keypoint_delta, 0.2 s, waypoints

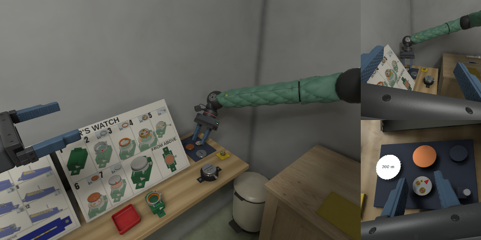R 27 558 744, -48 74 -47, -70 0 71, 42. L -261 176 339, 72 7 69, 66 20 -72, 110. Camera 588, -5 51 86, 99 11 0

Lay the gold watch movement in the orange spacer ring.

R500503500500500500500500500 L500500500500500500500500500
